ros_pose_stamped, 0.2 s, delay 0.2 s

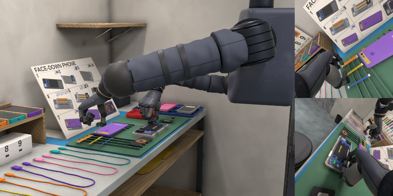R 449 -253 870, 1 2 -100, 21 98 2, 0, tips 17 35 106, 19 55 108, 7 44 64, -10 42 58, -22 41 52. L 595 9 914, 0 0 -100, -99 15 0, 11, tips 18 -28 106, 18 -65 107, 6 -43 74, -10 -40 66, -21 -39 59. Base. Camera 54 1215 1291, 27 -94 -20, -96 -27 0
right_pose: {position: {x: 0.4493, y: -0.2535, z: 0.8696}, orientation: {x: 0.104, y: 0.994, z: 0.011, w: 0.002}}
right_gripper: {position: 0.0000}
right_thumb: {thumb_x: 0.0174, thumb_y: 0.0349, thumb_z: 0.1063}
right_index: {index_x: 0.0187, index_y: 0.0549, index_z: 0.1079}
right_middle: {middle_x: 0.0065, middle_y: 0.0444, middle_z: 0.0644}
right_ring: {ring_x: -0.0096, ring_y: 0.0418, ring_z: 0.0575}
right_little: {little_x: -0.0217, little_y: 0.0411, little_z: 0.0518}
left_pose: {position: {x: 0.5952, y: 0.0093, z: 0.9135}, orientation: {x: -0.653, y: 0.757, z: 0.000, w: 0.002}}
left_gripper: {position: 0.0111}
left_thumb: {thumb_x: 0.0178, thumb_y: -0.0282, thumb_z: 0.1062}
left_index: {index_x: 0.0180, index_y: -0.0651, index_z: 0.1074}
left_middle: {middle_x: 0.0064, middle_y: -0.0434, middle_z: 0.0743}
left_ring: {ring_x: -0.0097, ring_y: -0.0404, ring_z: 0.0660}
left_little: {little_x: -0.0214, little_y: -0.0392, little_z: 0.0594}
base: {forward: 0.0000, left: 0.0000, turn_left: 0.000}

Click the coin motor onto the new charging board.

right_pose: {position: {x: 0.4494, y: -0.2536, z: 0.8693}, orientation: {x: 0.104, y: 0.994, z: 0.011, w: 0.002}}
right_gripper: {position: 0.0064}
right_thumb: {thumb_x: 0.0174, thumb_y: 0.0300, thumb_z: 0.1073}
right_index: {index_x: 0.0177, index_y: 0.0609, index_z: 0.1080}
right_middle: {middle_x: 0.0065, middle_y: 0.0445, middle_z: 0.0654}
right_ring: {ring_x: -0.0096, ring_y: 0.0410, ring_z: 0.0586}
right_little: {little_x: -0.0213, little_y: 0.0407, little_z: 0.0520}
left_gripper: {position: 0.0113}
left_thumb: {thumb_x: 0.0178, thumb_y: -0.0280, thumb_z: 0.1062}
left_index: {index_x: 0.0180, index_y: -0.0652, index_z: 0.1073}
left_middle: {middle_x: 0.0064, middle_y: -0.0436, middle_z: 0.0744}
left_ring: {ring_x: -0.0098, ring_y: -0.0403, ring_z: 0.0660}
left_little: {little_x: -0.0213, little_y: -0.0391, little_z: 0.0598}
